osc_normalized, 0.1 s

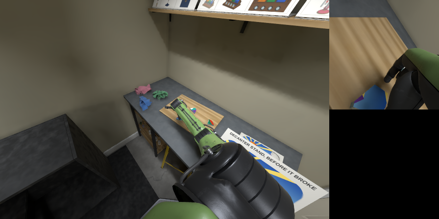R 493 -551 53, -15 -7 -99, 47 -88 -1, 41, tips 15 9 124, 15 85 125, 7 44 74, -10 40 66. Base. Head -40 45. Camera 112 -58 730, 54 -45 -71, -64 -77 0

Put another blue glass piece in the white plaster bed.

[-0.004, -0.001, -0.040, 0.002, -0.010, 0.007, 0.15, 0.000, 0.000, 0.000, 0.000, 0.000, 0.000, 0.000, 0.000, 0.000, 0.000, 0.000, 0.000, 0.000, 0.000, 0.000, 0.000, 0.000]
